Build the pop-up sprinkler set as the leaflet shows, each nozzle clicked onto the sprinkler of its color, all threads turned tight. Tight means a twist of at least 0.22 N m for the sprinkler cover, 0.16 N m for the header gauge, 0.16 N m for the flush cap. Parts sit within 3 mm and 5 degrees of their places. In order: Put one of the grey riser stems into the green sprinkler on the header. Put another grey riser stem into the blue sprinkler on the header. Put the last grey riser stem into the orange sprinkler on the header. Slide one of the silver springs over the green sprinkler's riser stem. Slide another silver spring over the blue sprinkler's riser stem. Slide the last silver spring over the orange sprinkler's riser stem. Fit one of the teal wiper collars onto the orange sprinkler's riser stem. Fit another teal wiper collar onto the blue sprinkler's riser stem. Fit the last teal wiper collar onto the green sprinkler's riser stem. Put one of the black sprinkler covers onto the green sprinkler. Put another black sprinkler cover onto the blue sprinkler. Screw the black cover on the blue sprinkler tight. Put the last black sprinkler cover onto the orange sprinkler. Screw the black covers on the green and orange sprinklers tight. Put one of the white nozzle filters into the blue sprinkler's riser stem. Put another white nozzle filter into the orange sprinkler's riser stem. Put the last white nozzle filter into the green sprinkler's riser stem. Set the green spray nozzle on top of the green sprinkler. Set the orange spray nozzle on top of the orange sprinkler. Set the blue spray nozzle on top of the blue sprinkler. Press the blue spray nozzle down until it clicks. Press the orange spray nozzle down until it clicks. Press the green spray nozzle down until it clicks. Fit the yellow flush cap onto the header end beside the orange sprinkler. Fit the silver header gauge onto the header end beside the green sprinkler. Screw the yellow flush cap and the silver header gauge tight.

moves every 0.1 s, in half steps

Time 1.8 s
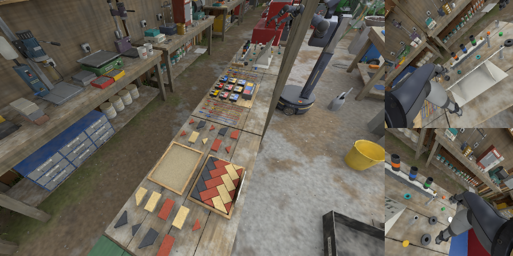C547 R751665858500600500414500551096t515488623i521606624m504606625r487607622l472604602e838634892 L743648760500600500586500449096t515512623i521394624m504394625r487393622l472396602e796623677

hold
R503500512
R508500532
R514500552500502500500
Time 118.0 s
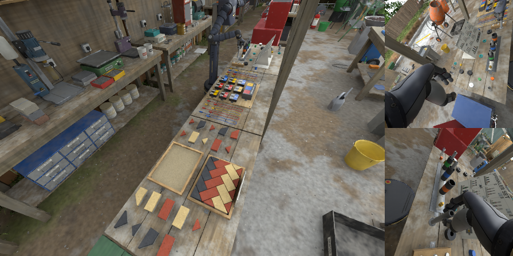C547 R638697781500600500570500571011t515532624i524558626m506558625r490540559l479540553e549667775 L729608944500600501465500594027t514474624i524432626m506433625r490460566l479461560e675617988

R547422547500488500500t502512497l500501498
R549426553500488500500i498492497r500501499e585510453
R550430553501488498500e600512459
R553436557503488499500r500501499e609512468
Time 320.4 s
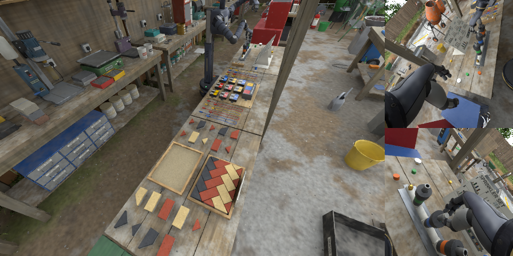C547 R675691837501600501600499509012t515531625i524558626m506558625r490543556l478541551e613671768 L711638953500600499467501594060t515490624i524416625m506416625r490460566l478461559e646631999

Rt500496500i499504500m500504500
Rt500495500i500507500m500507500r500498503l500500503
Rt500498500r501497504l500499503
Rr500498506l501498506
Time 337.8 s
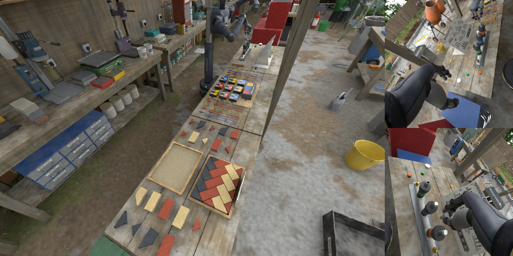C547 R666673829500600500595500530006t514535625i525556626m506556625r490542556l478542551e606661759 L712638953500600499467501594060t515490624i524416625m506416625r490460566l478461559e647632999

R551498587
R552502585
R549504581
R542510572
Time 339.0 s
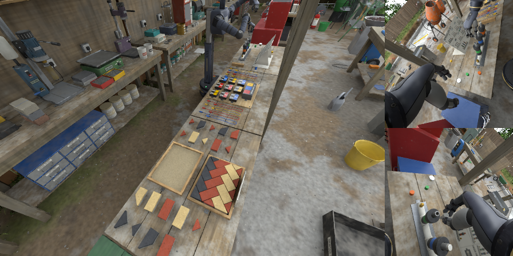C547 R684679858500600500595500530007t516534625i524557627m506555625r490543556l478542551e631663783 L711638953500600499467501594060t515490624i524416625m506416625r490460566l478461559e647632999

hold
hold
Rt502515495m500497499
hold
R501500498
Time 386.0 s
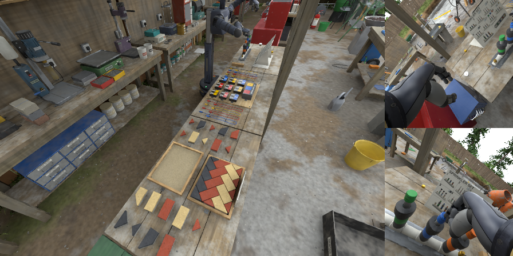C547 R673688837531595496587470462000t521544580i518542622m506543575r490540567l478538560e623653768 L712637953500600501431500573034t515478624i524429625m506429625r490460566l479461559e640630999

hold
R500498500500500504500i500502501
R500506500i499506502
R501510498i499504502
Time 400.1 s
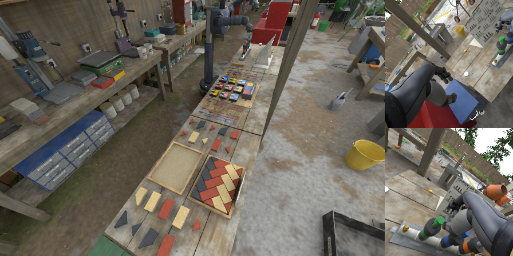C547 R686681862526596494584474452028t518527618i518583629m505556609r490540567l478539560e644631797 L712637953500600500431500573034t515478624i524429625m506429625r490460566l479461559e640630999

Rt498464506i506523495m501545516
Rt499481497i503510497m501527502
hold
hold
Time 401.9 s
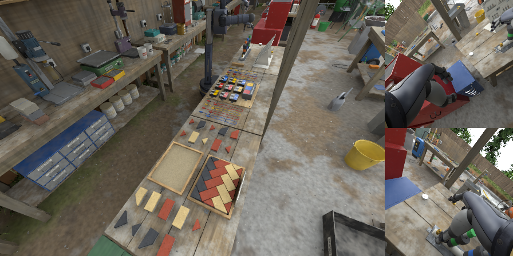C547 R687681901527596504595474484096t515488623i523604625m506606625r490540567l478539560e670630826 L681637995500600500411500545034t515478624i524429625m506429625r490460566l479461559e595630999

R497498501 B500500577
R498498499 B500500575
B500500572
B500500567
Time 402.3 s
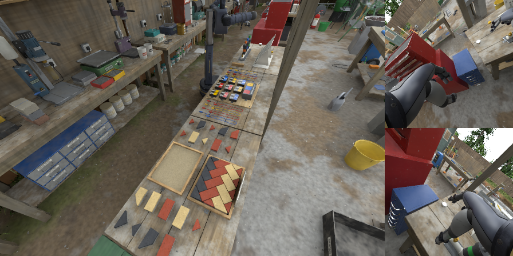C547 R680681926525596510596474507096t515488623i523604625m506606625r490540567l478539560e681630849 L653637999500600500403500523034t515478624i524429625m506429625r490460566l479461559e563631999

B500500560
B500500552
B500500543
B500500533
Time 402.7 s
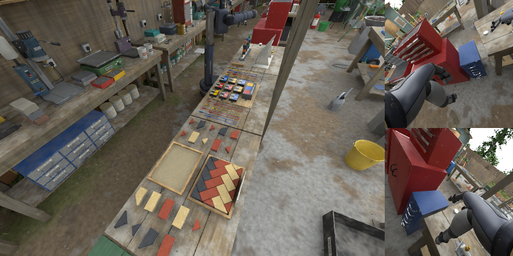C547 R672681943523596514594474522096t515488623i523604625m506606625r490540567l478539560e686630867 L630637999500600500400500507034t515478624i524429625m506429625r490460566l479461559e541631999

R502500496 L503500497 B500500521
B500500510
R503500497500502500500
L503498497
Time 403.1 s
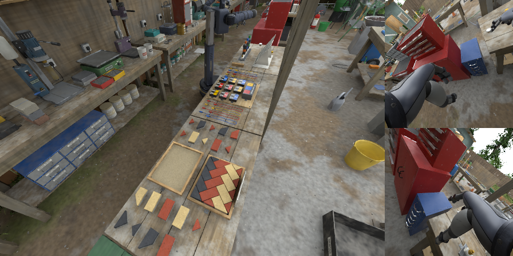C547 R670681946523596515593474526096t515488623i523604625m506606625r490540567l478539560e686630871 L624637999500600500400500503034t515478624i524429625m506429625r490460566l479461559e535631999

hold
hold
hold
hold
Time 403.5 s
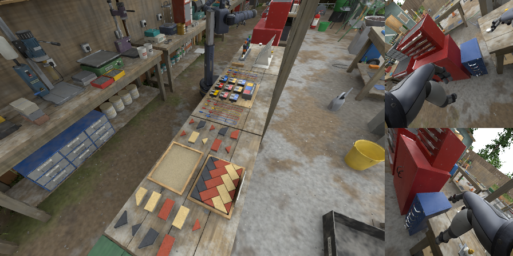C547 R670681946523596514593474525096t515488623i523604625m506606625r490540567l478539560e686630871 L625637999500600500400500503034t515478624i524429625m506429625r490460566l479461559e536631999

hold
hold
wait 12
R512494488500502500500t500512501i500493500m500493500
R526492472499504502500t500517501i500488500m500488500
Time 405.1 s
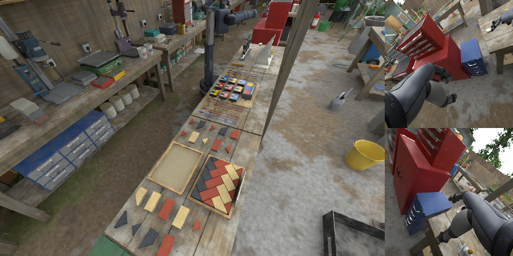C547 R671681945523596514593474525096t515490623i523603625m506604625r490540567l478539560e687630870 L625637999500600500400500503034t515478624i524429625m506429625r490460566l479461559e536631999

R541502457498506504500t500516501i500488500m500488500
R553512445498506504500t500514500i500489500m500488500
R560522435498508504500t500513500i500487500m500488500e523506420
R566530431498508505500t500512500i500488500m500488500e519506414
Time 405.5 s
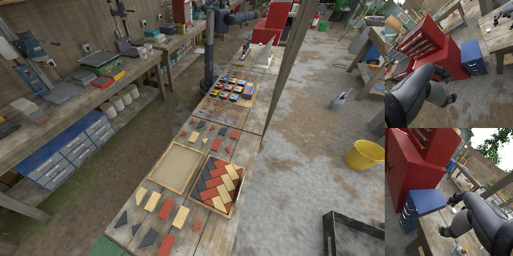C547 R682683934521597512595477520061t515511624i523585625m506588625r490540567l478539560e692630856 L625637999500600500400500503034t515478624i524429625m506429625r490460566l479461559e536631999

R567532429498508505500t500504500i500490500m500488500e513508414 Le500502500
R567534429496510505500t500502500i500495500m500495500e509512412
R567534429496510505500t500502500i500497500m500495500e503514416 Le504502502
R568534432498508504500t500504500i500498500m500499500r500500499e498514416
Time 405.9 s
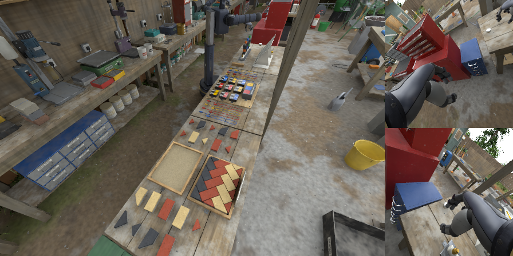C547 R697691918518598508597481514046t515516624i523576625m506578625r490540567l478539560e694633837 L625637999500600500400500503034t515478624i524429625m506429625r490460566l479461559e536631999

R566536431498508504500t500501500i500499500m500498500e494510421 Le498494499
R565536428498510505500t500505500i500497500m500497500e491512423
R567534429498510504500t499500500i500501500m500499500e488510429
R567536429498510504500t500499500i500501500e486510434
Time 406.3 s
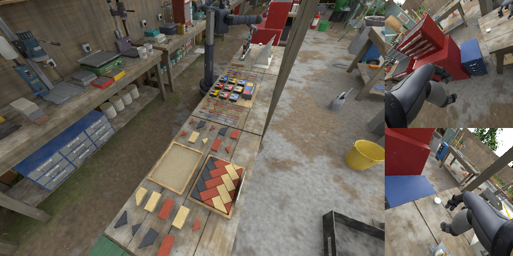C547 R712699903515599506599485508039t515520624i523574625m506575625r490540566l478539560e692636820 L625637999500600500400500503034t515478624i524429625m506429625r490460566l479461559e536631999

R568534432498508505500t500498500e483508440
R569536430498508505500e483508446
R567536429498510504500
R567536429498510504500
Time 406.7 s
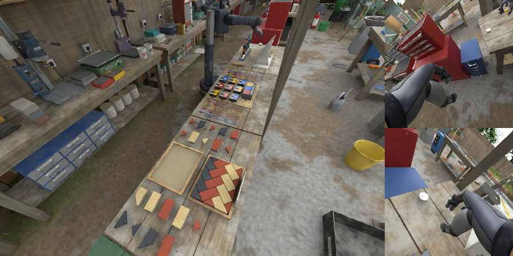C547 R727707887511599503599489501042t515518624i523575625m506575625r490540566l478539560e688638808 L625637999500600500400500503034t515478624i524429625m506429625r490460566l479461559e536631999

R566534431498510504500
R566534431500508504500e486508472
R567536429500508504500e487504475
R567534429498510504500e493504486
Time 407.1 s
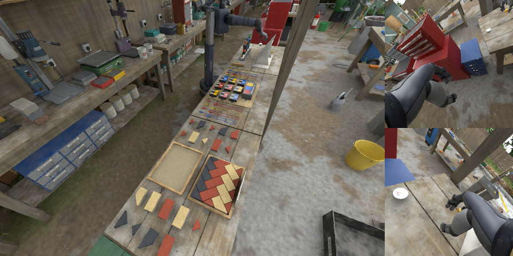C547 R742715872507600502600493495042t515518624i523575625m506575625r490540566l478539560e685640801 L625637999500600500400500503034t515478624i524429625m506429625r490460566l479461559e536630999

R566534431498510505500
R568534432500510504500
R566534431500508504500
R564534432498508504500
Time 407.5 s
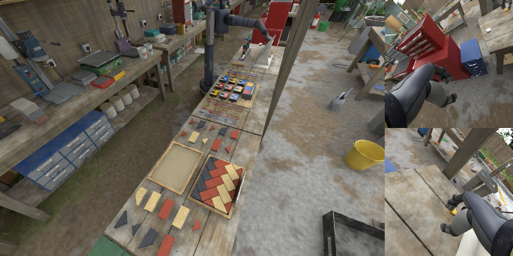C547 R756723856503600501599497488042t515518624i523575625m506575625r490540566l478539560e684643800 L625637999500600500400500503034t515478624i524429625m506429625r490460566l479461559e536631999

R558530439498508504500
R550526448498508504500e509510519
R544520456499506502500e507506519
R535518465500504500500
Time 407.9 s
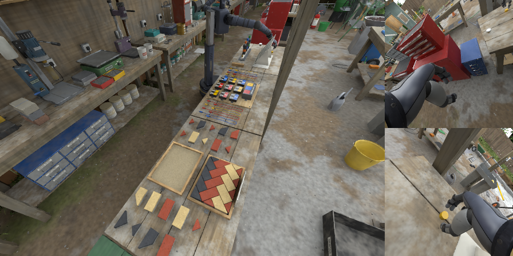C547 R768728844500600500598500483042t515518624i523575625m506575625r490540566l478539560e685645803 L625637999500600500400500503034t515478624i524429625m506429625r490460566l479461559e536631999

R518512480
R505502494
hold
hold
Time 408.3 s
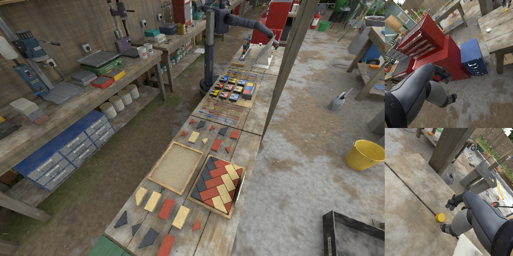C547 R770730841500600500598500482042t515518624i523575625m506575625r490540566l478539560e686647804 L625637999500600500400500503034t515478624i524429625m506429625r490460566l479461559e536630999

hold
hold
hold
R499500502
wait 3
R501510498499500502500
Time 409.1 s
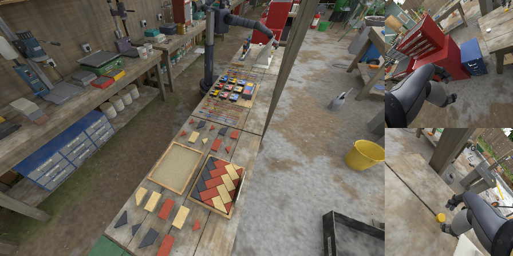C547 R770730842500600500598500482042t515518624i523575625m506575625r490540566l478539560e686647804 L625637999500600500400500503034t515478624i524429625m506429625r490460566l479461559e536630999

R501522498
R500532500
R500534500
R500528500
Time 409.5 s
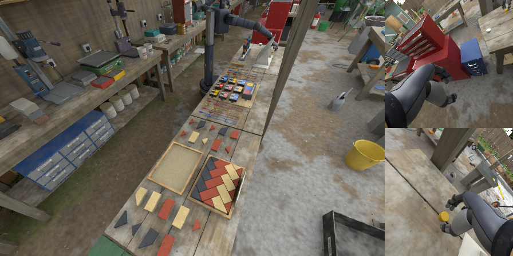C547 R770736842499600500598501482042t515518624i523575625m506575625r490540566l478539560e686650807 L625637999500600500400500503034t515478624i524429625m506429625r490460566l479461559e536630999

R500520500t500504500i500496500m500496500
R500514500t500505500i500495500m500495500
Rt500505500i500495500m500495500
R500502500t500504500i500495500m500495500
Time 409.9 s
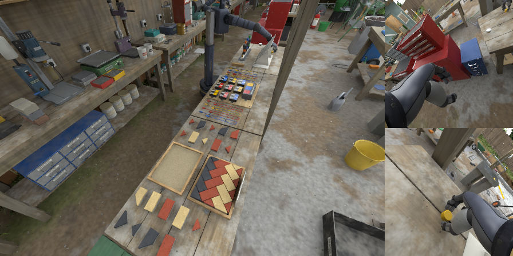C547 R770739842500600500598500482033t515523624i523571625m506571625r490540566l478539560e686652808 L625637999500600500400500503034t515478624i524429625m506429625r490460566l479461559e536630999

Rt500504500i500495500m500495500
Rt500504500i500495500m500495500
Rt500504500i500495500m500495500
Rt500504500i500495500m500495500
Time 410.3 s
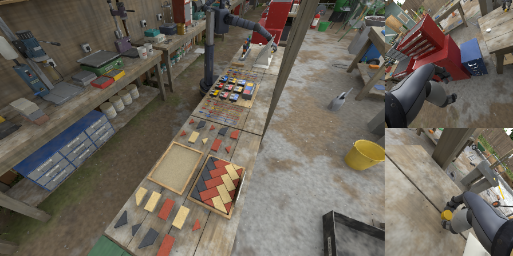C547 R770740842500600500598500482024t515526624i523565626m506565625r490540566l478539560e686652808 L625637999500600500400500503034t515478624i524429625m506429625r490460566l479461559e536630999

Rt500501500i500499500m501500500
Rt501507498i500497499m500498499l501500499
Rt501515496i499494498m500495497r500500497l501500497
Rt502519494i499491497m499491496
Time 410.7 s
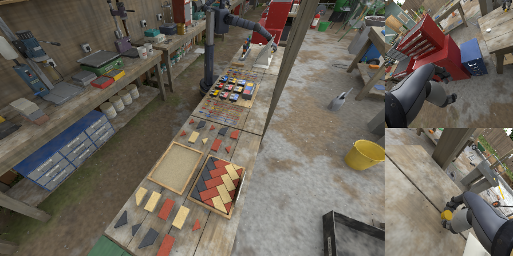C547 R770739842500600500598500482021t515528624i524564626m506564625r490540565l479539558e686652808 L625637999500600500400500503034t515478624i524429625m506429625r490460566l479461559e536630999

Rr500500497l501500497
R500496500i499490497m500491497r500500497l501500498
R499482502500498500500l500500498
R494464504500494500500i498490497r500500497l500500498
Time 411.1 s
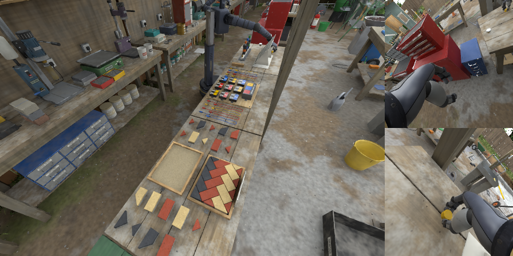C547 R770738842500600500598500482020t515529624i524563625m506564625r490540561l479539555e686651807 L625637999500600500400500503034t515478624i524429625m506429625r490460566l479461559e536630999

R475456511500484500500l500500498e491466465
R455458521500474500500r500501497l500501498
R438464531500470500500
R428470538502468501500
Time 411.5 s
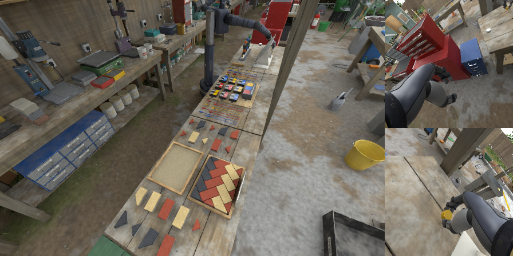C547 R761729846500600499600500499020t515529624i524563625m506564625r490540558l478540553e683645798 L625637999500600500400500503034t515478624i524429625m506429625r490460566l479461559e536631999

R425474541502464501500r500501498l500501498
R425476541499464502500
R423476540499466502500e481478469
R422476542502466501500r500502499
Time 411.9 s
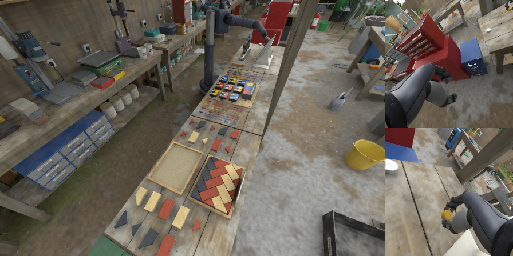C547 R744723855500600499597500525020t515529624i524563625m506564625r490541556l478541551e678641790 L625637999500600500400500503034t515478624i524429625m506429625r490460566l479461559e536631999

R424476542502464501500
R425478539499466502500
R432480535499470502500
R441482533502472501500
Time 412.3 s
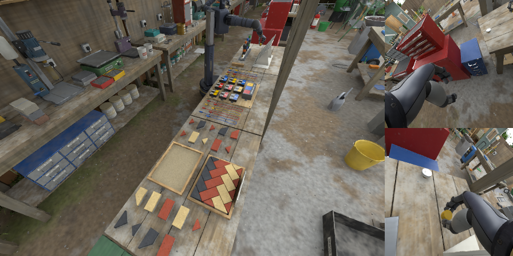C547 R728718864500600499587500549020t515529624i524563625m506564625r490543556l478541551e674638785 L625637999500600500400500503034t515478624i524429625m506429625r490460566l479461559e536631999

R451484526502476501500
R462488520500482500500
R480494511
hold
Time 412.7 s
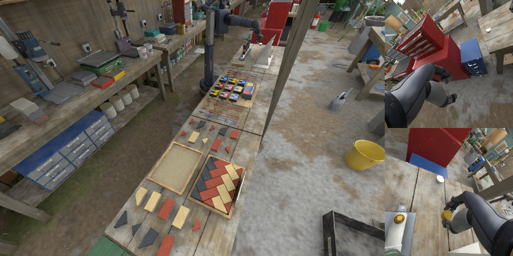C547 R720716868501600500580500560020t515529624i524563625m506564625r490543556l478541551e673638783 L625637999500600500400500503034t515478624i524429625m506429625r490460566l479461559e536631999

R500500500501500503500
hold
hold
hold
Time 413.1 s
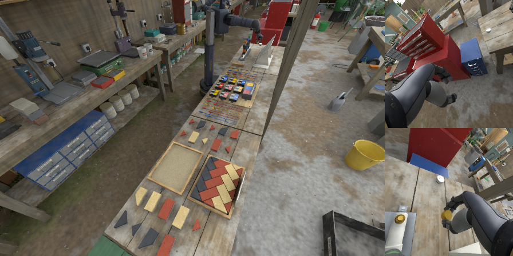C547 R720716868500600500580500560020t515529624i524563625m506564625r490543556l478541551e673638783 L625637999500600500400500503034t515478624i524429625m506429625r490460566l479461559e536631999

B500500495
B500500484
B500500471
R502500496 L503498497 B500500461
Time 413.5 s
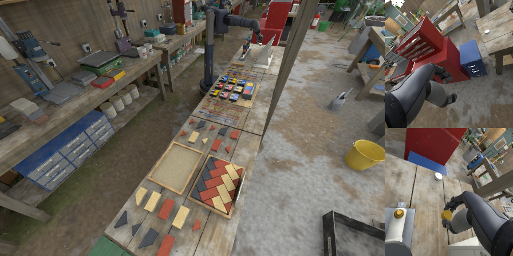C547 R719716862500600500582500557020t515529624i524563625m506564625r490543556l478541551e668638779 L631637999500600500400500507034t515478624i524429625m506429625r490460566l479461559e542631999

B500500452
R500500496 L502500496 B500500443
L501500498 B500500435
B500500430
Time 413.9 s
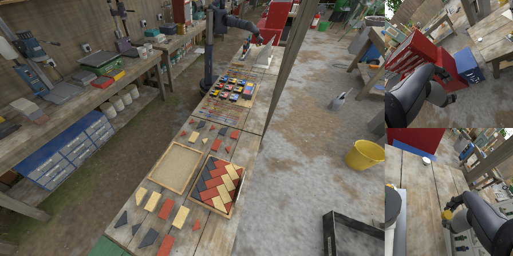C547 R713716838500600500591500542020t515529624i524563625m506563625r490543556l478541551e649638765 L655637999500600500403500524034t515478624i524429625m506429625r490460566l479461559e566631999

L501500498 B500500426
L501500498 B500500424
R498500499 B500500423
B500500424
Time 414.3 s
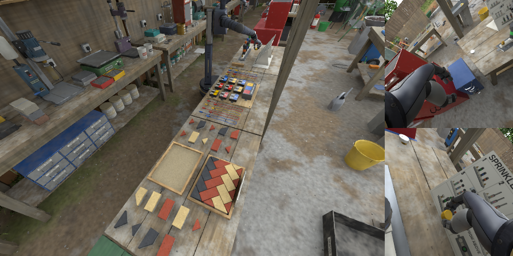C547 R698716807500600500598500520020t515529624i524563625m506563625r490543556l478541551e619638751 L683637993500600500411500546034t515478624i524429625m506429625r490460566l479461559e598631999

B500500427
B500500431
B500500437
B500500444
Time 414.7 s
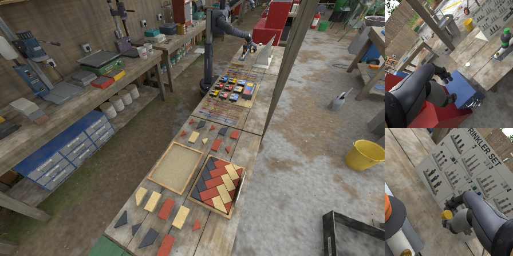C547 R678716783500600500600500498020t515529624i524563625m506563625r490543556l478541551e589638745 L703637968500600501423500564034t515478624i524429625m506429625r490460566l479461559e627631999

R501500503 L499500502 B500500454
B500500464
L498500504 B500500474
B500500485
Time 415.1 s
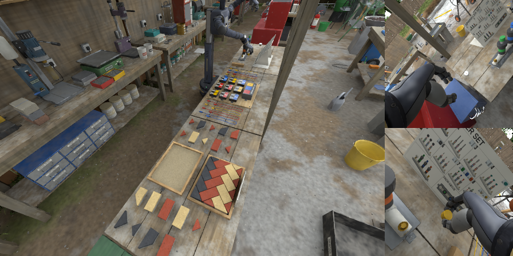C547 R666716772500600501599500487020t515529624i524563625m506563625r490543556l478541551e573638745 L712637953500600501431499572034t515478624i524429625m506429625r490460566l479461559e641631999

R502500501 L498500504
hold
hold
hold
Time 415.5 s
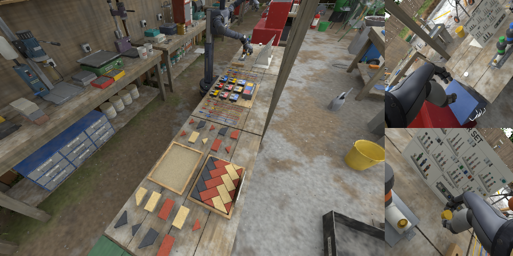C547 R665716771500600500599500486020t515529624i524563625m506563625r490543556l478541551e572638745 L712637952500600501432500573034t515478624i524429625m506429625r490460566l479461559e642631999

hold
R497488507500494500500
R495476522500488500500
R489478539500482500500
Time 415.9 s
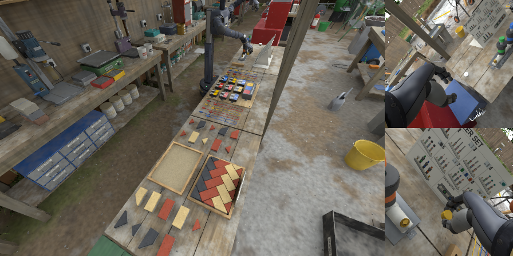C547 R665713773500600500600500490020t515529624i524563625m506563625r490543556l478541551e571637745 L712637952500600501431500573034t515478624i524429625m506429625r490460566l479461559e642631999

R483484556500478500500
R482488569500476500500
R481492572500474500500
R482502564500474500500
